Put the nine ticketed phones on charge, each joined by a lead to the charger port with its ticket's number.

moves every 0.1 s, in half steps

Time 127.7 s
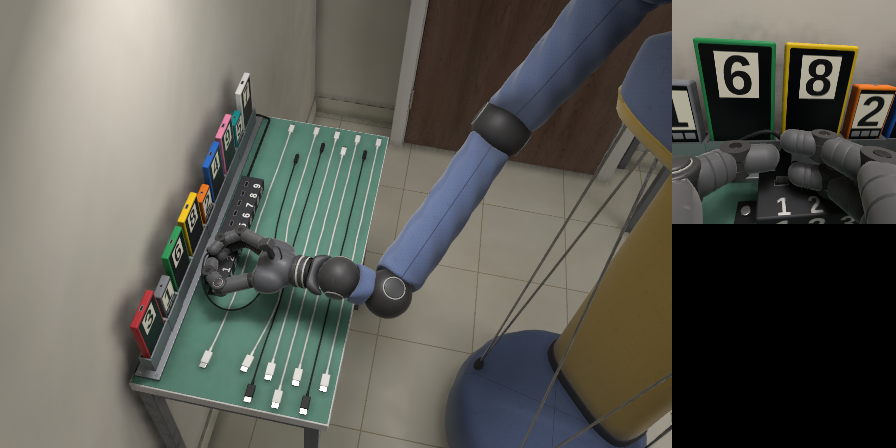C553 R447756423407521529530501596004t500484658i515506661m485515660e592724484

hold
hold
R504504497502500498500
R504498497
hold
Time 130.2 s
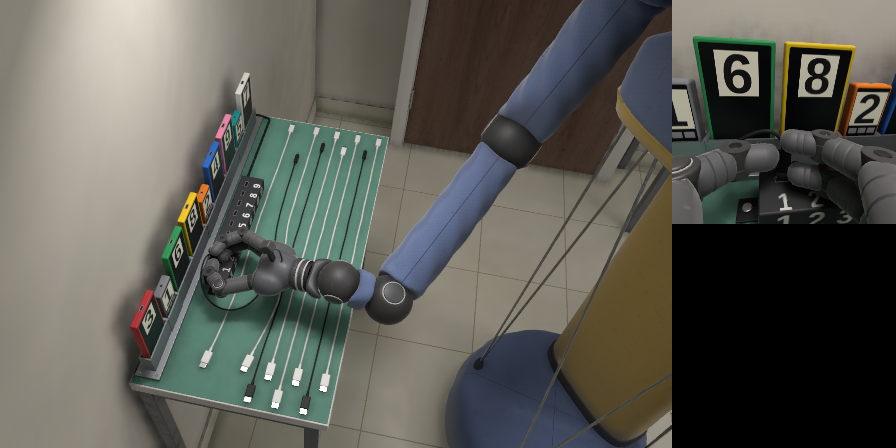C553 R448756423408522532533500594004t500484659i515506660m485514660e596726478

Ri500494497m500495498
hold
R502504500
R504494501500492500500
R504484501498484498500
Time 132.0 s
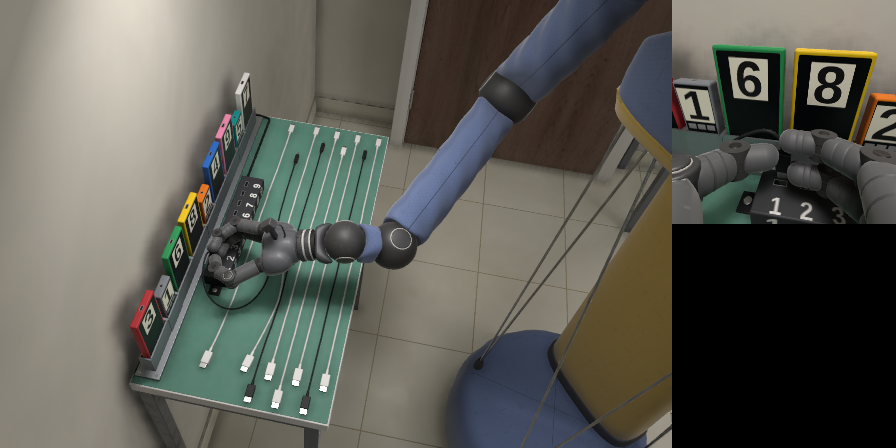C553 R449754423404529505505502600004t500484659i515505660m485514660e597720507

R506504499499492496500
hold
hold
hold
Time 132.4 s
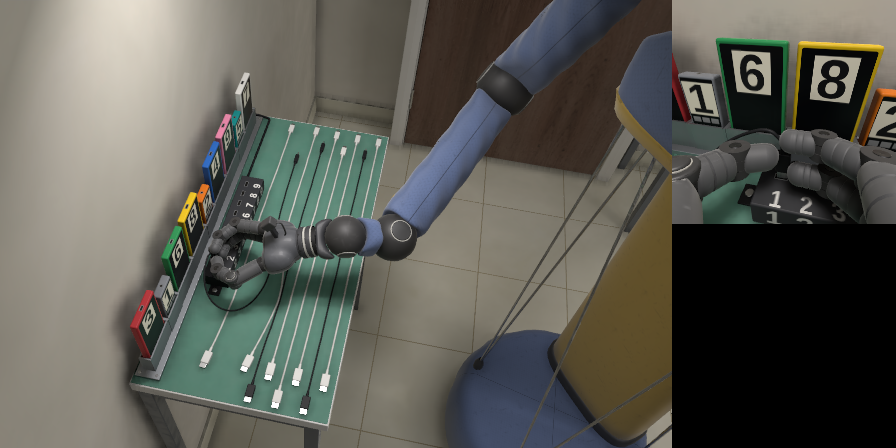C553 R449755423405530501502502600004t500484659i515505660m485514660e597719510

R504496499
hold
R502498500
R500500498
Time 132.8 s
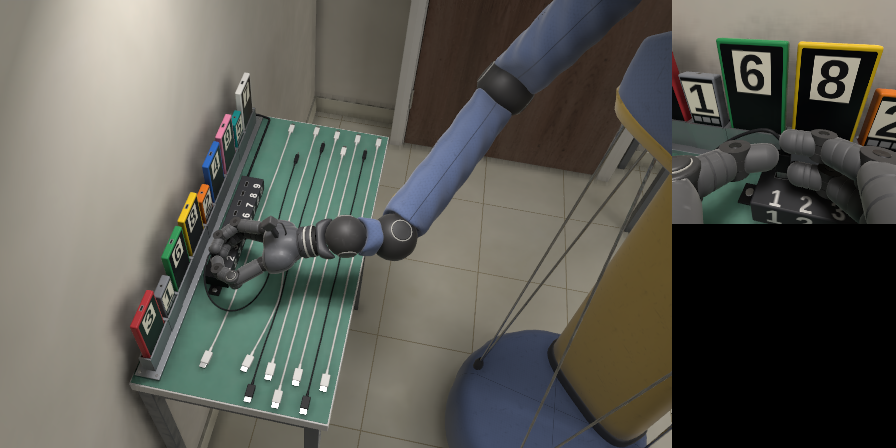C553 R449755423405531501502502600004t500484659i515505660m485514660e597719510

R500500498
R502500498
R502502498
R502502500
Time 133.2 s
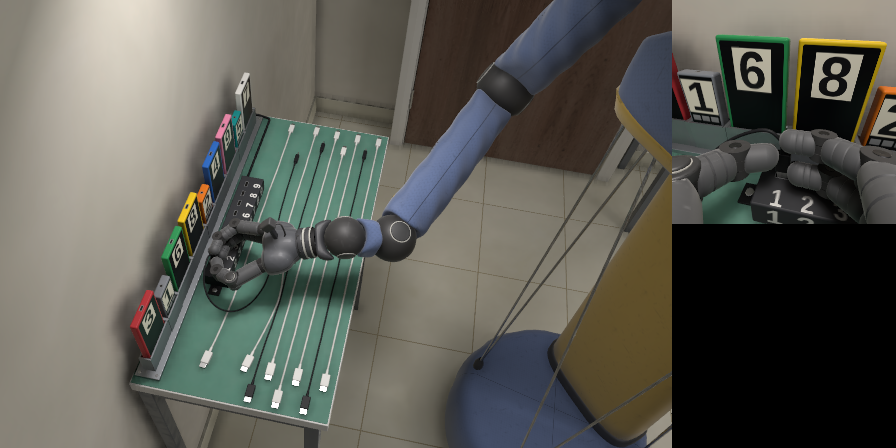C553 R449756423405531501502502600004t500484659i515505660m485514660e597719510

R502502500
R502504500
hold
hold
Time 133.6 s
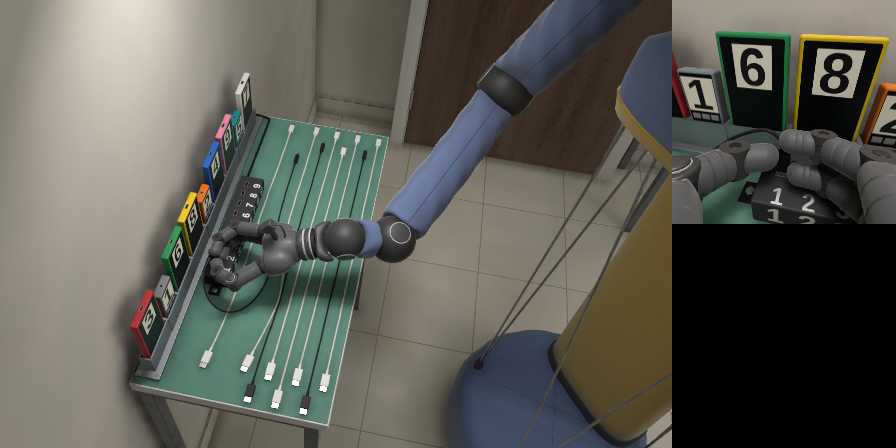C553 R449757423405530501502503600004t500484659i515505660m485514660e597719509

hold
R502504500502500500500t500509495i500493496m500494497
R502508500
R502510502504500501500
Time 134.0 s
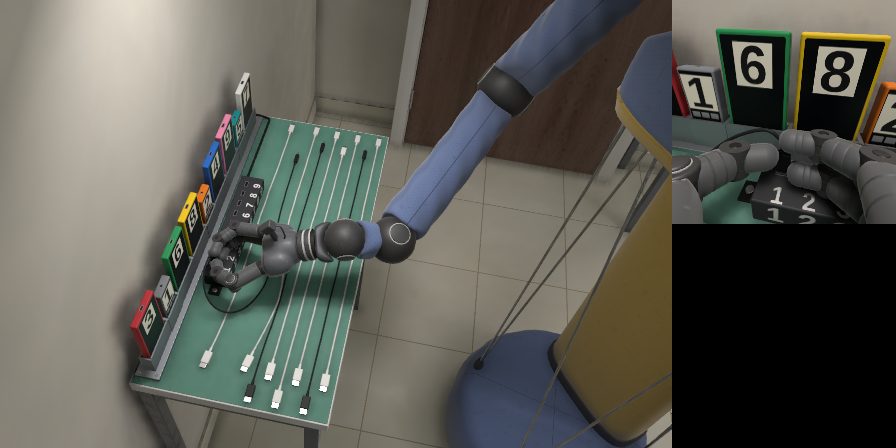C553 R449757423405530501502502600003t500484659i515505660m485514660e597719509

R502512502504498501500
R502512502504498501500
R502510502504500499500
R500514502506500499500
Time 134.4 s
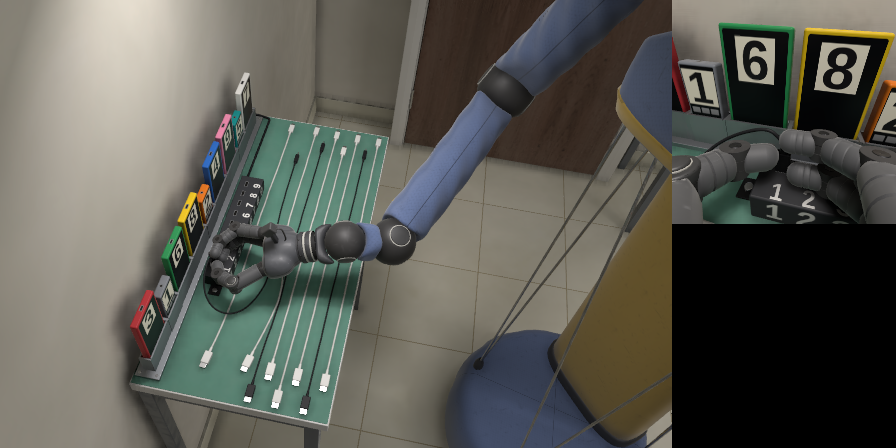C553 R449758423404530501501500600003t500484659i515505660m485514660e597719509

R500518502
R500518502504498499500
hold
hold
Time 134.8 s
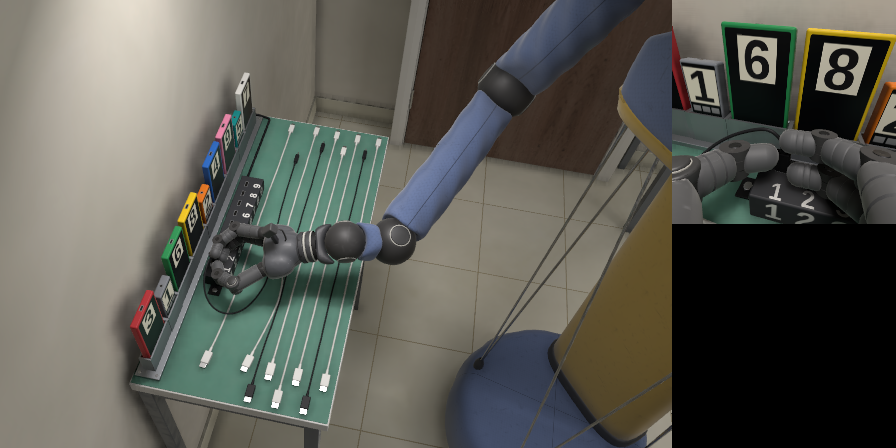C553 R449758423404529501500498600004t500484659i515505660m485514660e596719509

R500510502
R500504502
R500498502
R500492502
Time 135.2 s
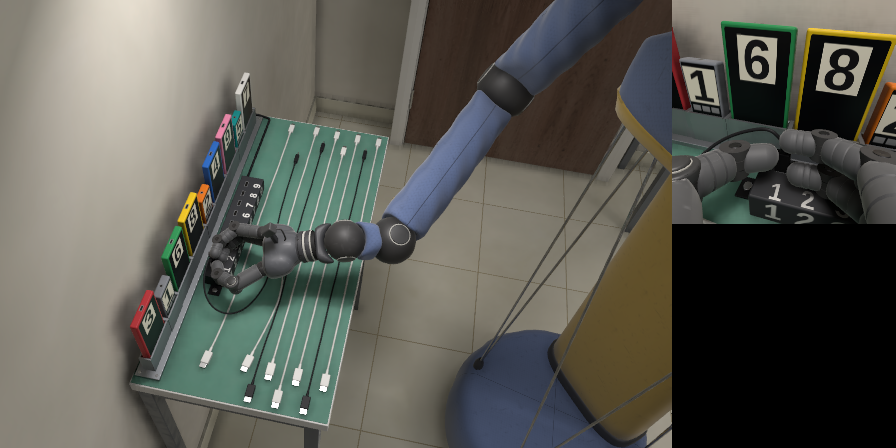C553 R449758423405530501500498600004t500484659i515505660m485514660e596719509

Re492496503
R502492502
R502492502
hold
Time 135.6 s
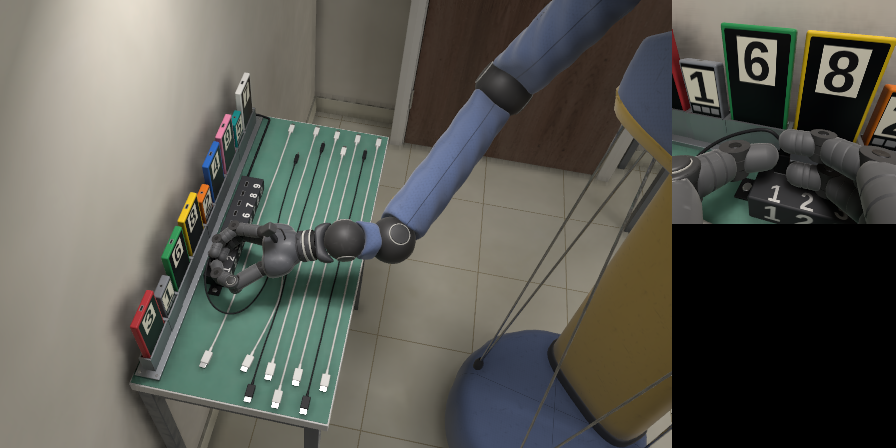C553 R449758423405530501500498600003t500483660i515505660m485513660e596719510

Rt500510494i500493496m500494497
Ri500493496
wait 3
R502502500
R502508500
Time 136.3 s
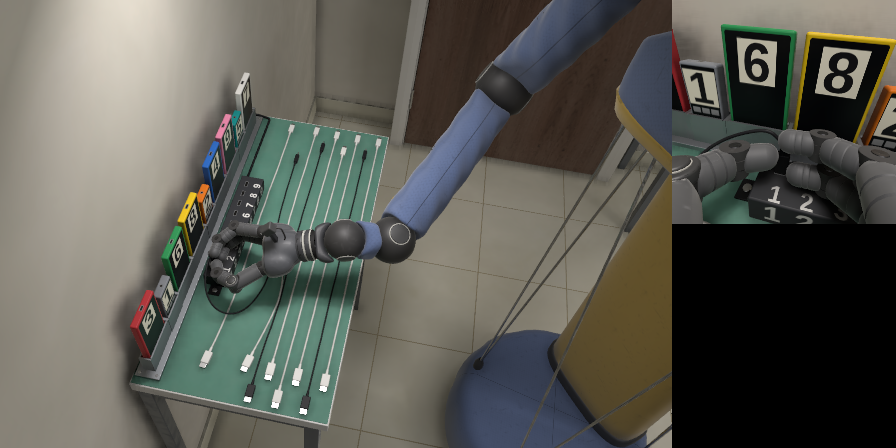C553 R449758423405530501500498600003t500483660i515504660m485513659e596719510

R502504502
R502500502
Rt500507496i500499498m500497499
Rt500501498i500508499m500502500
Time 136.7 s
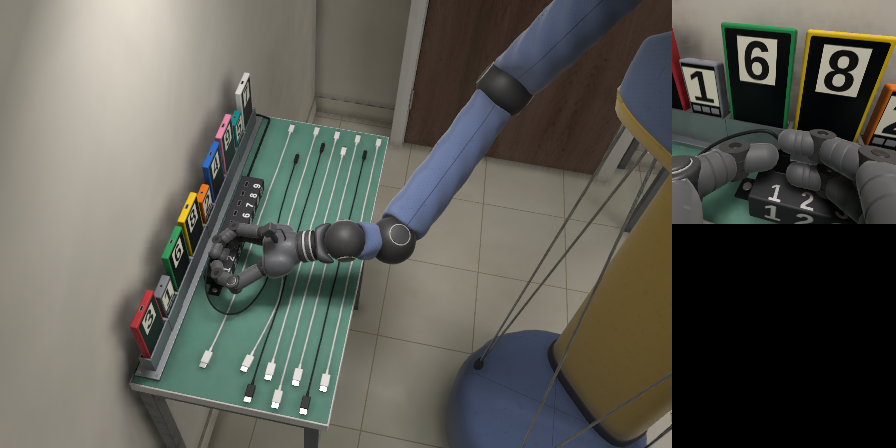C553 R449758423405530501500498600003t500483659i515504660m485513660e596719510

R502498502t500496500i500514500m500506501
Rt500495500i500513500
Rm500504500
hold
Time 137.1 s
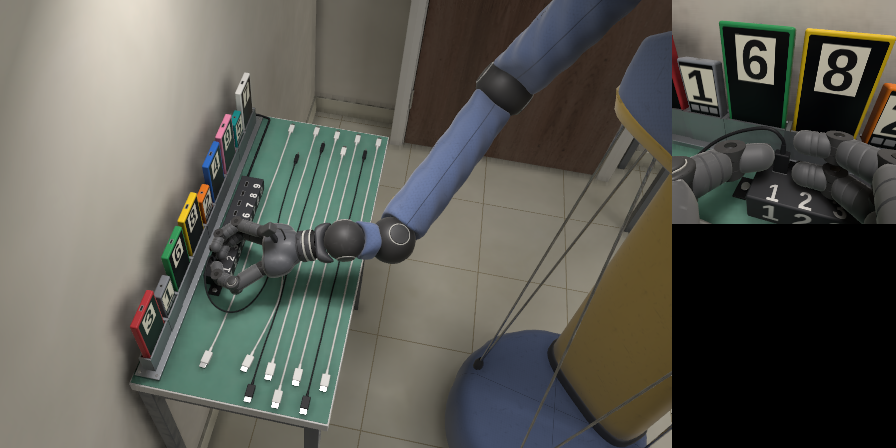C553 R449758423405530501500497600017t500479659i515518660m485519660e596719510

Ri500501500
hold
Rt500501500
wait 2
R512494496
R522490495
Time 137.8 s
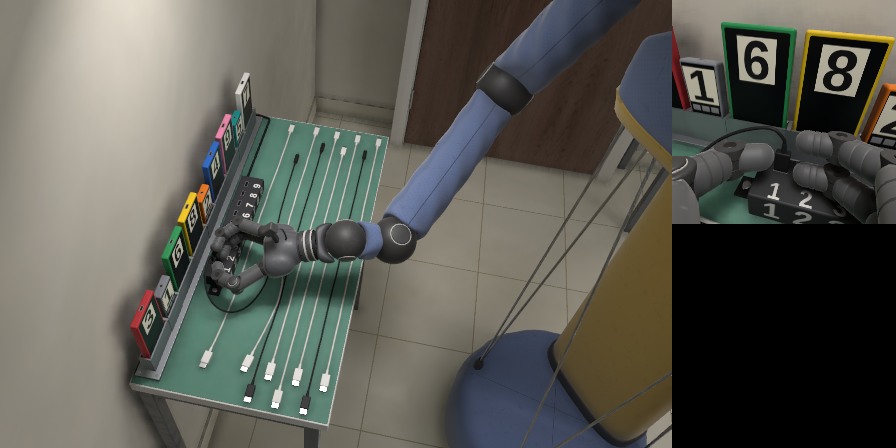C553 R450758423405530501500497600017t500480659i515519660m485519660e596719510

R527490494
R529484494
R549460490498492502500e515488540
R567436485498480502500e516472577
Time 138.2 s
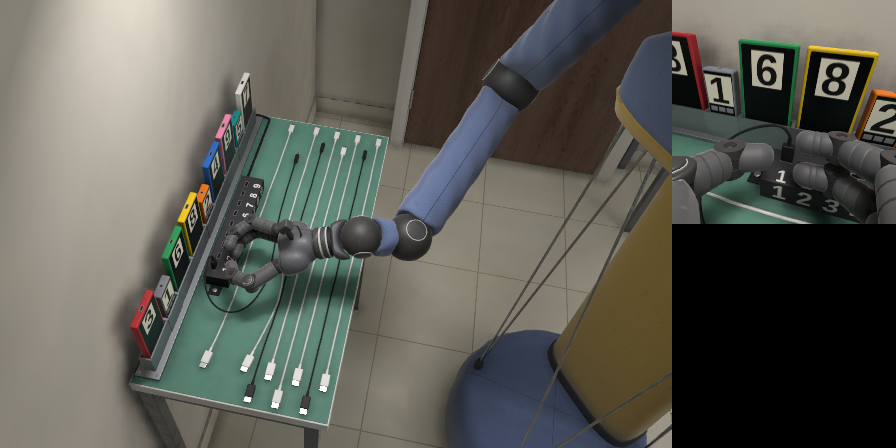C553 R458753421404529497496498600017t500480659i515519660m485519660e600718513

R560436478514472500500e497460585
R534450467532466500500e467458571
R508464457548460500500e439456556
R495472450559458500500e424452550
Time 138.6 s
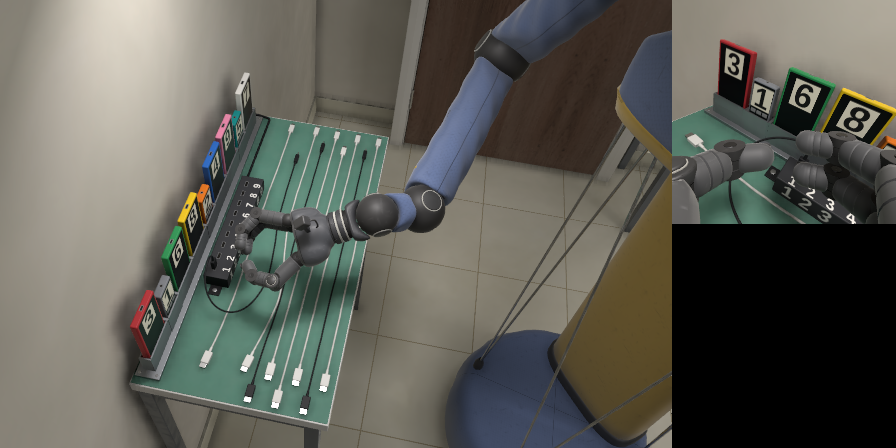C553 R464744414408533482472474592017t500480659i515519660m485519660e596711527

R491474451564456500500
R491474451564456500500
R491472451564456500500
R491472451562456498500e408446522
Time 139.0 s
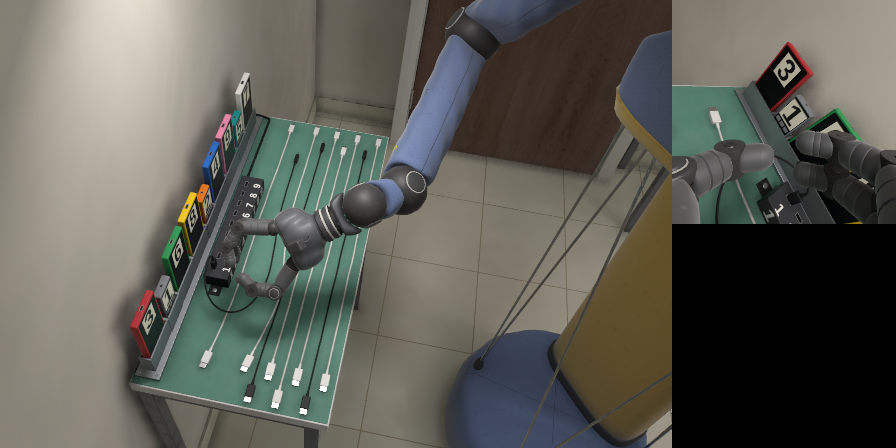C553 R462739403415544473449438559017t500480659i515519660m485519660e579702532

R491472451562456498500e407446514
R494474452563456500500e412448506
R500480458561454504500e424450506
R505486465558452509500e435448511
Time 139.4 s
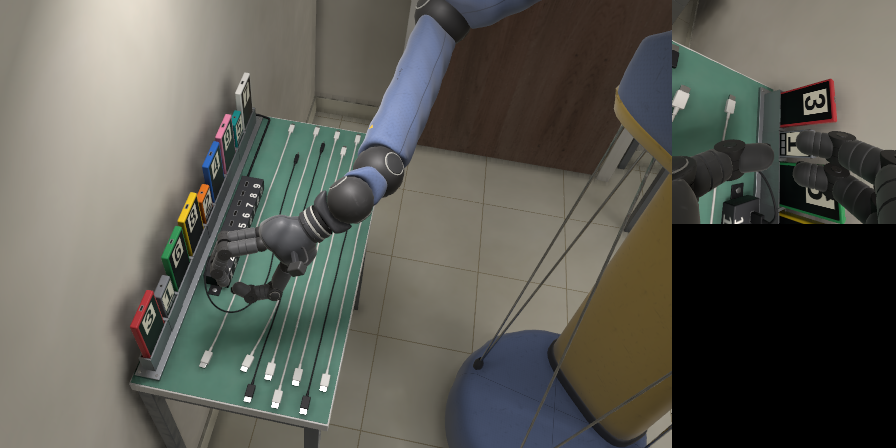C553 R461736395423556470439421510017t500480659i515519660m485519660e562692533

R513492474554448511500e446448517
R515494478550446514500e451448523
R517498480550444516500e454450520
R517500480548444516500e455452512
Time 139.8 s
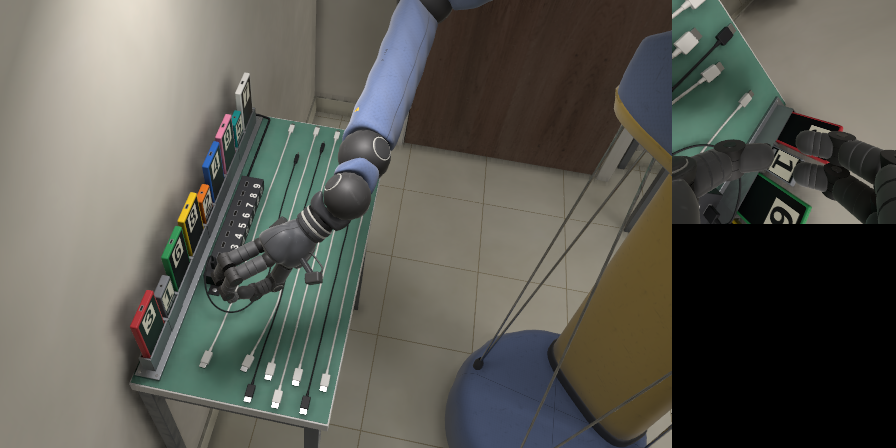C553 R464736390429560464454421459017t500480659i515519660m485519660e551683536

R519500479551444518500e452452506
R519500479550444516500
R517498478550444516500
R517498480548446516500
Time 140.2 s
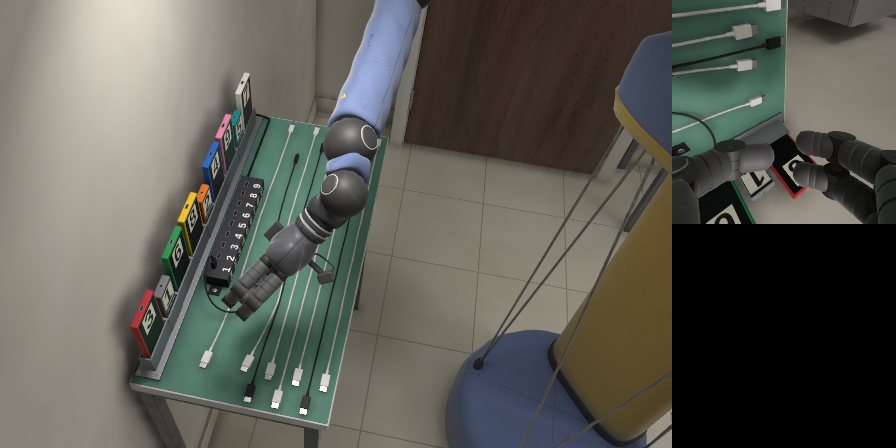C553 R467736386436566460487440421017t500480659i515519660m485519660e542674536

R519500479549446518500
R517498480549446520500
R515498480548446524500
R514498482546446526500e462464485
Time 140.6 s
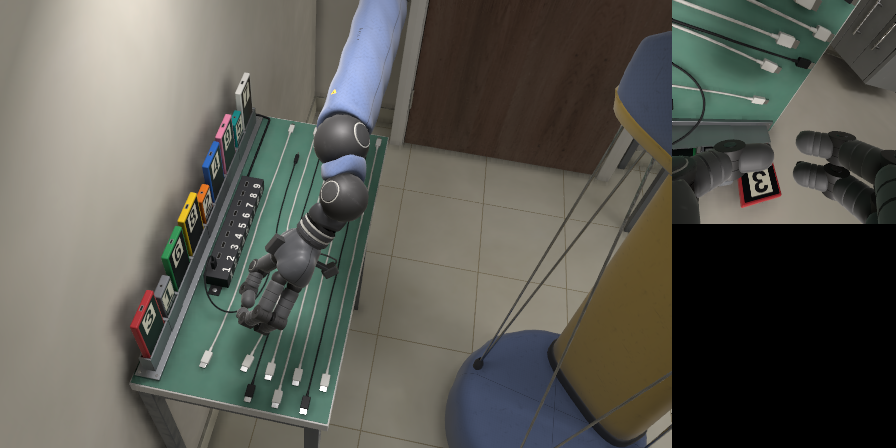C553 R470737382441570460528472408017t500480659i515519660m485519660e533668532

R514500484544446528500e464464487
R514498486544448528500e466466488
R516500486544448528500
R514498484542448531500
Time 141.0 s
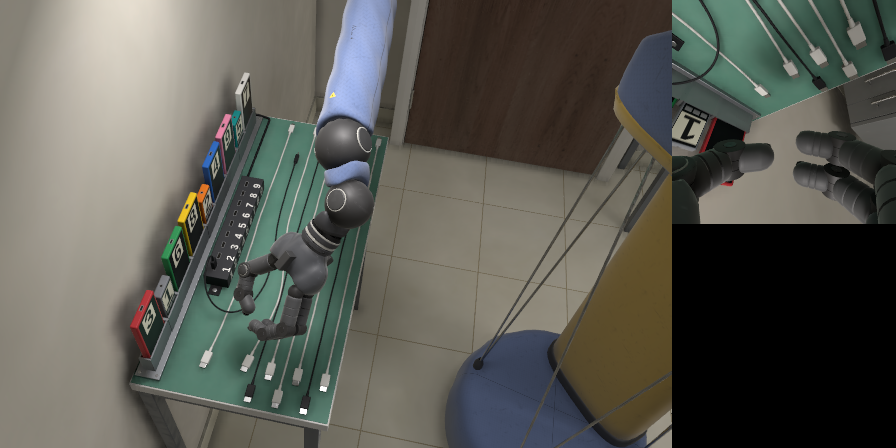C553 R473737379441571461563509423017t500480659i515519660m485519660e526661529

R514498484542446531500
R514498484544446530500
R514498484544448528500
R514502482541452523500e466470474
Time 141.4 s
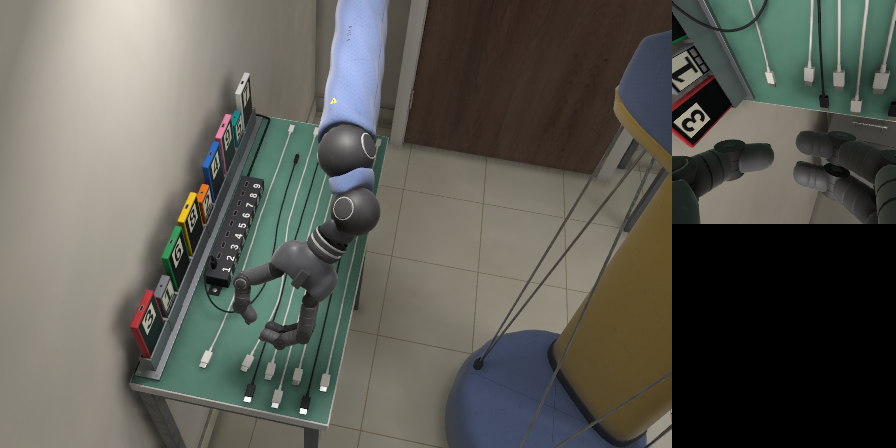C553 R475738376441571461580544459017t500480659i515519660m485519660e520656525

R506510481531468504500e462472459
R497516480522488485500e456476439
R494520483519500475500e454478425
R493524479522502469500e445472406
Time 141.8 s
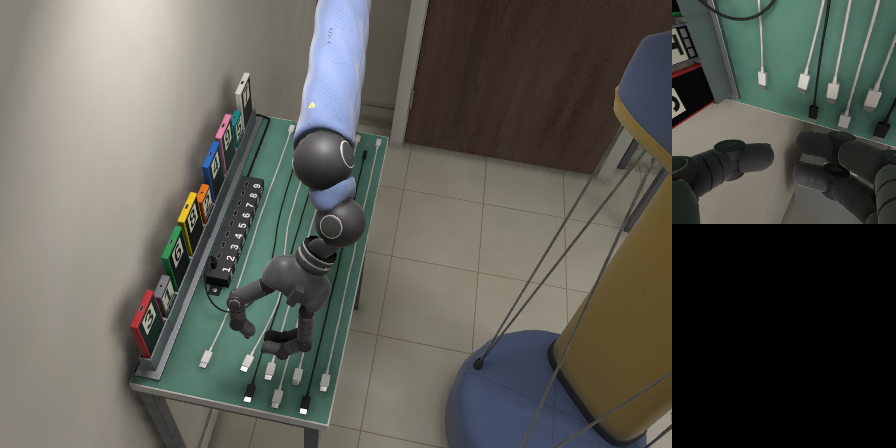C553 R474742372452581467587541475017t500480659i515519660m485519660e512651514

R488532473527502460500e442472379
R486536468532502453500e447480356
R485540466536502451500
R490538467534502453500
